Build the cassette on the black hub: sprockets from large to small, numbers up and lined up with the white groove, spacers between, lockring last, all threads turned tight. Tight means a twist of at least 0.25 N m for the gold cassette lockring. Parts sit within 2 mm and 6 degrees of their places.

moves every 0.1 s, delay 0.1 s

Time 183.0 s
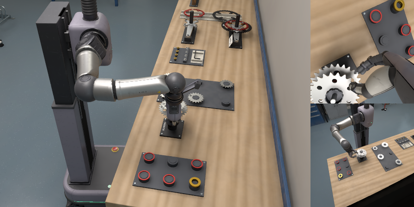C538 R516698482497567574502574433027t513520604i518558605m507560605r492534554e440658468

R500506487i502501500m499500500
R501496476
R501488468
R501485467
R500488476
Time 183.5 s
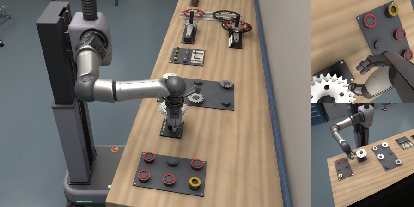C538 R516700475497569572502572431028t513519604i520560605m506560605r492534556e441658468

hold
hold
hold
hold
Rm500500501
Rt500497501i500504501m499497499
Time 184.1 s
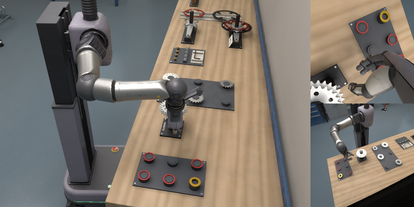C538 R516697469497569572502572431028t513519604i520560605m506560605r492534556e442657468

Rt500488502i498514502m499486489
Rt500478501i497523501m499480475
Rt500475498i496524498m500481463
Rt500481497i495516497
Ri495508497
Rm500498494
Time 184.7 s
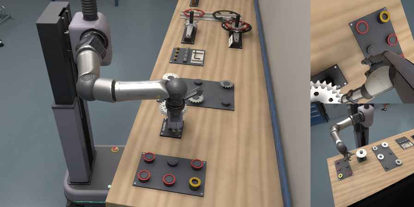C538 R516697469497569572502572431054t513494604i516586605m505537570r492534556e442657468

Rm500500496
hold
Rt500505501i500497501
R496503498495497499500t500515501i500489501
R490507495490493499500t500516501i500488501
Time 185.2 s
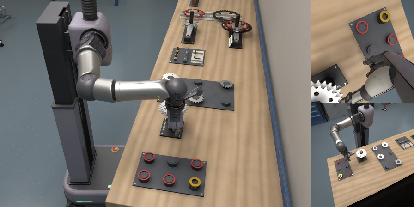C538 R516697469497569572502572431057t513492604i513586605m505537563r492534556e442657468

R481514489481487498500t500513500i500489500
R472521484473481496500t500501500i500499500
R464528480466476493500t500511500i500490500m500500498r500500499
R457533477461472489500t500502500i500496500m500500499r500499500
R456533477462472486500t500512499i500491500r500500499
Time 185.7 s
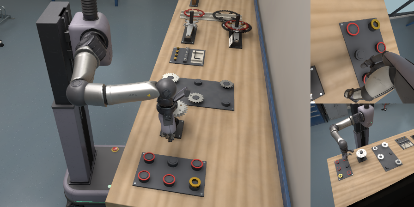C538 R507706463489588546522547415033t513509605i513571606m505537562r492534555e433662467

R458531479464473485500t500498500i500501500m500500501r500500501
R465524483471478486500t500497500
R473518488478483489500
R483511493486489492500
hold
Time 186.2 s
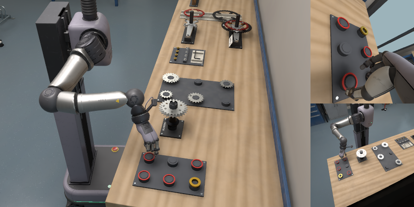C538 R492717453499600501556501417032t513509605i513570606m505537562r492534556e403676475

hold
hold
hold
R501508500
R502516500
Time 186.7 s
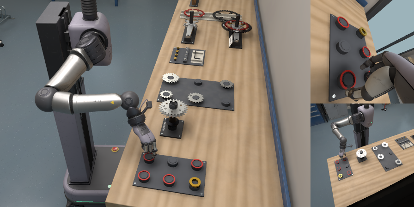C538 R491718453501600498557498418033t513508605i513570606m505537562r492534556e401676476

R502521500
R502520500
R501514501
hold
hold
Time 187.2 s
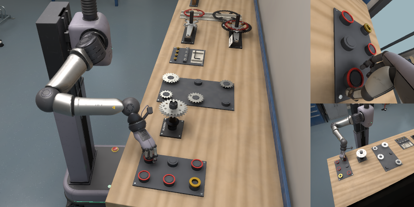C538 R492725452501600498557498418033t513508605i513570606m505537562r492534556e402676476

R500500501t500504500i500498500
Rt500505500i500497500
Ri500496500
Rt500504500i500496500
Rt500504500i500495500
Rt500504500i500495500
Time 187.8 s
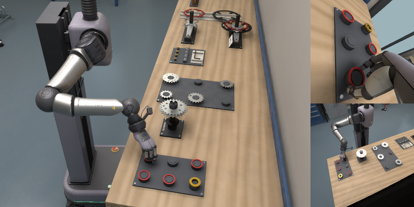C538 R492725452501600498557498418025t513514605i513565606m505537562r492534556e402676476

Rt500501500i500498500
Rt500504499i500495499m500500498r500500498
Rm500500497
Rt500506499i500494499r500500497
Rm500500497
Rt500505500r500500498
Rr500500498
hold
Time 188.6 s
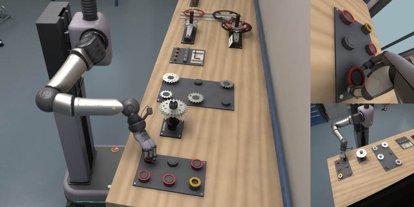C538 R492725452501600498557498418024t513514604i512564605m505537558r492534553e402676476

hold
hold
hold
R501499500
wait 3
R503487505
R507473512
R515456528
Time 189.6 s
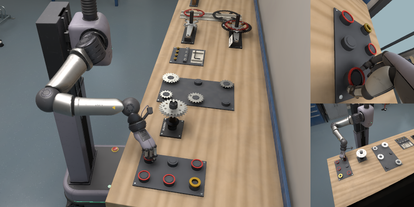C538 R492722453501600498557498418024t513513605i512564605m505537558r492534551e402676476

R523446543
R530440556
R533439563
R535441566
R534445566500501501500
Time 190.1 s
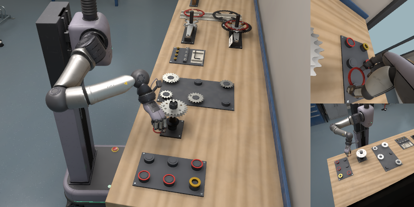C538 R502703471501600498557498418024t513513605i512564605m505537558r492534551e413672471

R530458559
R526471550
R520487539
R515498530
R511511524
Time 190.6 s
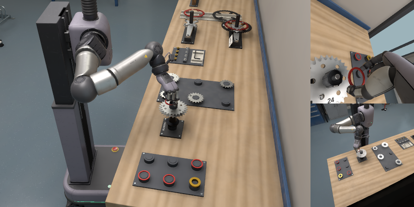C538 R513689491500600498556498417024t513513605i512564605m505537558r492534551e437659467

R509519520
R506518514
R504511508
hold
hold
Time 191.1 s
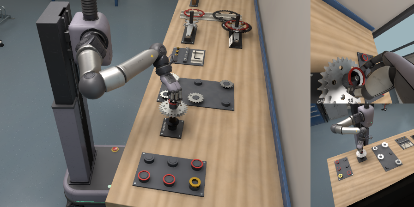C538 R516694497500600498557498418024t513513605i512564605m505537558r492534551e444656468

hold
R499501501
R499502502
R499503502
R499504501
R500504501
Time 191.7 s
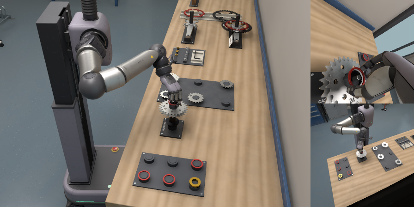C538 R516696498500600499557498418024t513513605i512564605m505537558r492534551e444656468

R500504501
R500502501
hold
hold
R500502501
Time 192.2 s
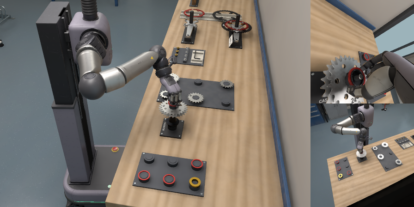C538 R516697498500600499557499418024t512513605i512564605m505537558r492534551e444656468

R500505501
R500507501
R500507501t500504500i501496500
R500505501t500501500i500499500
Rt500499500i500501500
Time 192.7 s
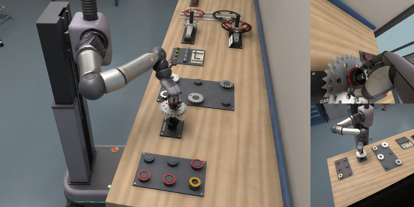C538 R516699497501600499557498418024t512513605i512564605m505537558r492534551e444657468

Rt500498500i500502500
Rt500497500i500503500
Rt500495500i500504500
Ri500505500m500500502r500500502
Rm500500503r500500503
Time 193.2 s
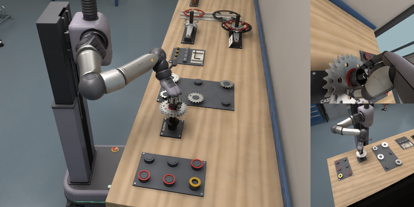C538 R516699497501600499557499418030t512509605i512568605m505537558r492534551e444657468

Rt500499500m500500504r500500503
Rr500500502
R500498501
R500490501r500500501
R500479502
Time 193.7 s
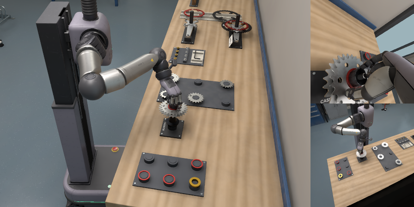C538 R516699497500600499557499418034t512508605i512571605m505537562r492534555e444657468

R500470506
R500467512
R500472520
R500480524
R500489521
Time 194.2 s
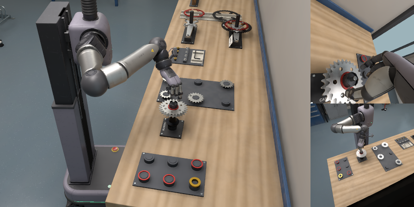C538 R516688502501600499557498418034t512508605i512571605m505537562r492534555e448652469

hold
hold
hold
hold
Ri501501500m500500501
Rt501496500i502505501m500501510
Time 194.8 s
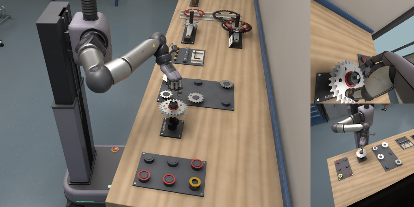C538 R516687505501600498557498418034t512508605i512571605m505537562r492534555e450651470

Rt501489500i504512500m499512529
Rt501484499i505513500m499531540
Rt500485498i505513498m500549533
Ri504508498m501539516
Rm501525502
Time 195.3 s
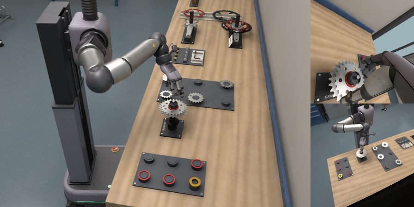C538 R516687505501600498557498418075t513492604i518587605m504572605r492534555e450651470

Rm501512499
hold
hold
R500500503t500502501i501500500m500499500
R502503512503499502500t500514501i501492500m500490500
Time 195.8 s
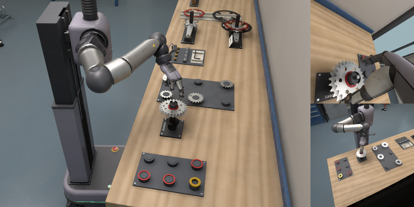C538 R516687505501600499557498418081t512489603i520586605m505590605r492534555e450651470

R504508525507498505500t500517501i500489500m500488500
R508515543513496509500t500512501m500488500
R512522559517494512500i500491499m500488500e539488518
R514527573521493516500t501507499i500489500m500488500e549490525
R515530581522493518500t500501498i500488500m500488500e554495530
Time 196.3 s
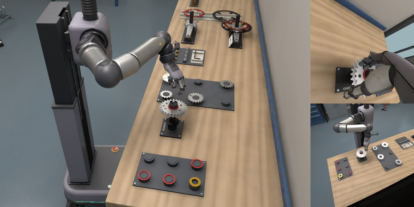C538 R519693522488598514560519422053t513506606i520571605m505571605r492534555e462647475

R515531585523493519500t500505499i500488500m500488500e556499536
R516532586524492520500t500509500i500488500m500488500e555506540
R516533587524492520500t500510500i500489500m500488500e553513544
R516533586523492521500t500511500i500495500m500495500e551519549
R515534582521493520500t500511500i500496500m500496500e545526549
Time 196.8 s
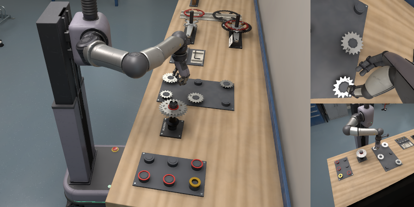C538 R524704552463584538558554438027t513515605i520555606m505556605r492534555e479647487

R513534575519494518500t500502499i500497499m500498499e539528550
R509536556514496513500t500503499i500496499m500496499r500500498e528529540
R505534535509497508500i500499500m500499500r500500501
R502525517t500506499i500499500m500499500r500500499
Rr500500498
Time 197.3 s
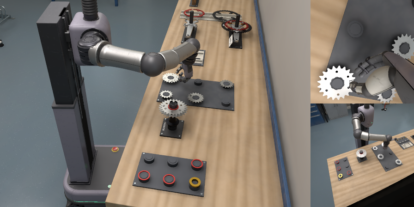C538 R528719577443565551547576456016t513523604i520551605m505552605r492534555e495659506

R500505502501500500500t500502500i500501500m500501500r500500501
Ri499500500m500499500r500500501
Rt500501500i500499500r499500500
Rt500499500i500501500m500499500r500500501
Rt500503500i500499500m500499500r500500499
R499499501r500500498
R498499501
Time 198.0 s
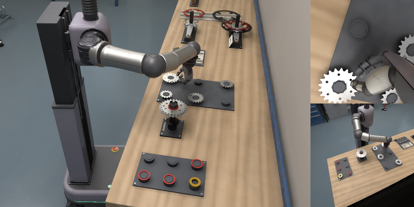C538 R528720578443564552547577457011t513527604i519551605m505551605r492534554e495660506

Rt500499500i500502500m500502500r500500501
hold
hold
Rr500500501
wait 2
R498505502
R496511503t500500501
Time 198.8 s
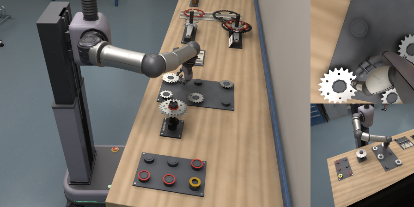C538 R528720578443564552547577457014t513526604i519553605m505553605r492534555e495660506

R494515505
R492514506
R491509508
R491505508
hold
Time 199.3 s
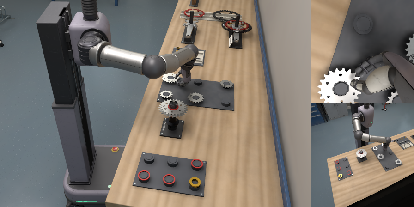C538 R526725579443564552547577457014t513526605i519553605m505553605r492534555e495661507

hold
R498500502
Rm500500501
Rt500506500i500496501m500496501
hold
Rt500506500i500495500m500495500
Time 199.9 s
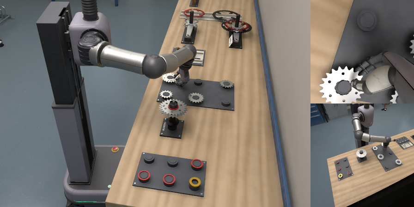C538 R524725580443564551547577457013t513527605i520552605m505552605r492534555e495661507

Rt500506499i500493499m500494499
Rt500505499i500493499m500494499
Rt500501500i500495500m500499500
Rt501506498i499498499m500498499
Rt501512496i499496498m500497498r500500498
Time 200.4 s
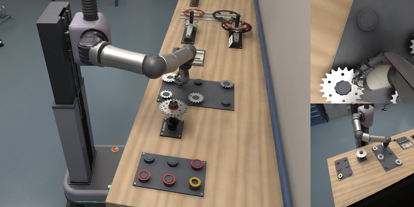C538 R524725581443564552547577457002t513532605i520546606m505546606r492534555e495661507

Rt502517493i498494496m499494496
Ri499494497r500500497
Ri499493497m499493497
Rt502514495r500500498
Rr500500498
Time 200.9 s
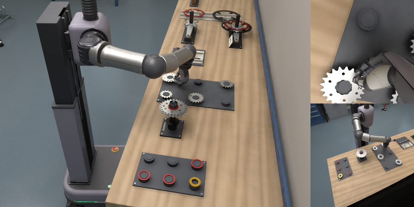C538 R524725581443564552547577457000t513534604i520546605m505546605r492534552e495661507

Rr500500498
hold
Rr500500498
R500500501501500501500t502517493i498492497m500492496r500501498
R501499500506500506500t503525488i497488495m500489494
R501497500513500514500t503526487m500488493r500501498e497517496
R502492499521500524500
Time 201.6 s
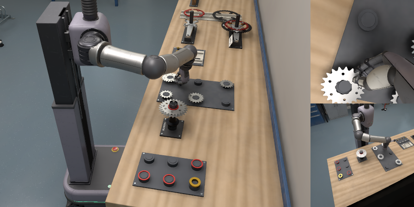C538 R524725581441561553545580459000t513535604i521545605m506545605r492535549e495662507

R502486495527502530500r500501499
R498474482528510527500
R493463465523520520500e468511452
R487453445515532511500
R482448431508540505500
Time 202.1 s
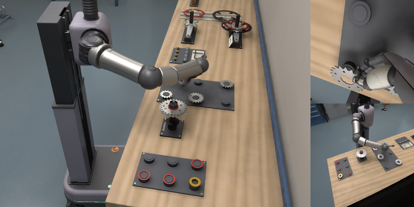C538 R524715575436519575512598486000t513535604i521543604m507544604r492536547e491670501

R479447424504546502500t504526487m497490495
R477449422502548501500
R476453420501550501500
R476459418501552500500
R475469415501554500500
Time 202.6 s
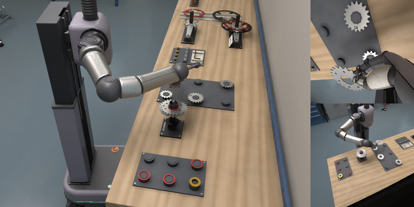C538 R518696545493513599501599487000t513535604i521543604m506544604r492536547e457662472

R475477414502556500500
R475487414502557500500
R476494416501556500500
R478500423501552500500
R481504433500545500500e439483526
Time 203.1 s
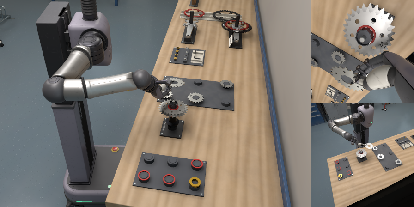C538 R510688510564511576493599491000t513535604i521543604m506544604r492536547e413661470

R487511451500533499500
R493517468500522500500t505526486
R498516484
R500510493500505500500
hold
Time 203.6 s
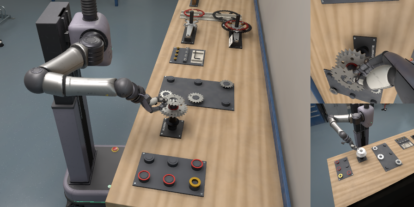C538 R507693493588511547491599495000t513535604i521543604m506544604r492536547e396656477

hold
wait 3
R502500501
hold
R502500502
hold
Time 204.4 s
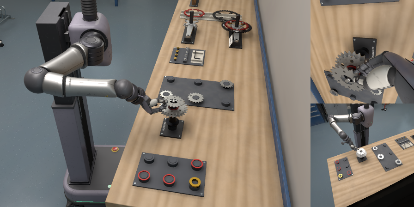C538 R507694492588510546491599495000t513535604i521543604m506544604r492536547e396656477

hold
hold
hold
R500502502503500501500
R500504503505500502500
R500505503
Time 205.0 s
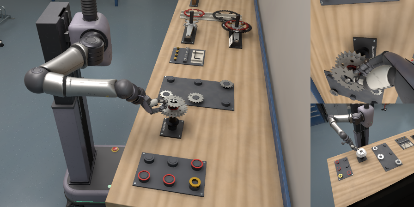C538 R507694493588510546491599496000t513535604i521543604m506544604r492536547e397656477

R500505502
R500506501
R500505501t506527486
R500504501
hold
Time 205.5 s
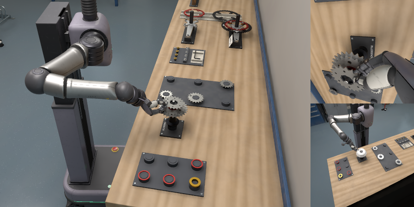C538 R507696493588510547489599500000t513535604i521543604m506544604r492536547e397657477

hold
hold
hold
Rt503517492i498494497m499494497
R500499501500500501500t500503499i500499500m500499500
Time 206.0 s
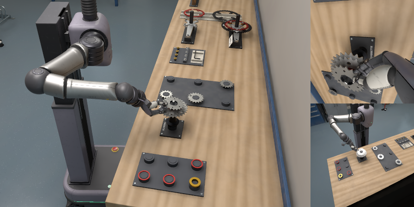C538 R507697493588510547489599500000t514535604i521543605m506544604r492536547e397657477

R498498500496501508500t500499500i500501500m500501500
R497497499491501516500t500498500i500503500m500503500
R496497498485500524500t500497500i500504500m500504500
R495496498482500530500t500494500i501506500m500507500r500499501
R495496498480501532500t500487499i500513500m500516500r500499504
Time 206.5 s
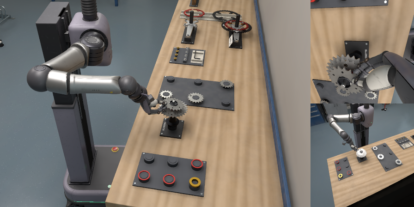C538 R505697493583534544468594488005t513530605i521548605m507548605r492536547e402652474

R495497498480501532500m499513500
R496500497483502526500t499492500i499508501m500508501r500499505e539484490
R497504499488501519500i499504501m499502501r500499505e531471497
R497508500493500511500e518469502
R494509500
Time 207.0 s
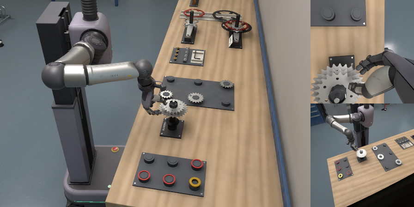C538 R503699491566568532439573471028t513519605i521560606m506560605r492534554e416644471

R486502495
R477494489
R471488487
R471486487
R479489492
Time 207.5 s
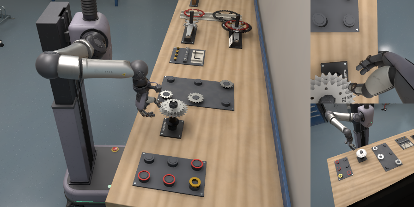C538 R496698488565569532438572470028t513519605i520560606m506560605r492534555e411639474

hold
hold
hold
R500500501
hold
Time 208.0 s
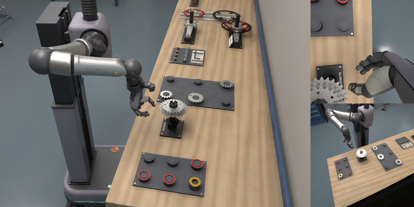C538 R492696486565569532438572470028t513519605i520560606m506560605r492534555e405637477

Rt500499500i499501500m500499499
Rt500493501i498509501m499492495
Rt500483501i497519501m499479480
Rt500475499i496525499m499479468
Rt500477498i495521497m501486467
Ri495512497m501495479
Rm500498490
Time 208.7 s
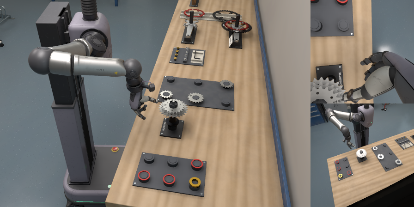C538 R492696486565569532438572470051t512497605i516584606m505538575r492534555e405637477

Rm500499495
Rm500500496
R505501497499497502500t500511501i500492502
R513503490497491504500t500515501i500489501
R525507478494480508500t500514501i500489501
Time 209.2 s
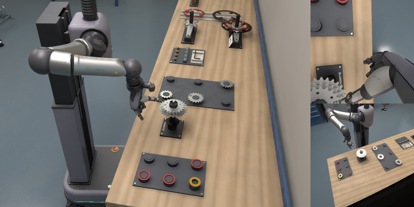C538 R492696486564569532438572469058t512492604i513588604m505536563r492534555e405637477

R539512467491469512500t500510500i500488500
R550517457487460515500i500493501m500500499e571552473
R558522451483453516500t500503500i500497500e581566478
R561524450479448515500t500505500i500496500e580566490
R560524452475446512500t501514499i501486499m500500498r500500498
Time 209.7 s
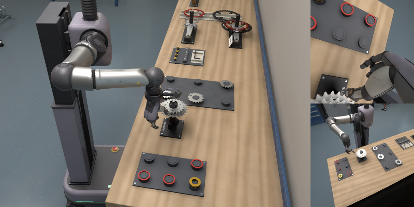C538 R508702470532584544451554432034t512508605i513572606m505537562r492534555e433656467

R556524456473445509500t500501500i500498500m501500500r500500501e557534506
R551523460471444504500t500496500i500502500m500500501r500500501
R545522462471444500500
R540521465472446496500
R532519470476453494500
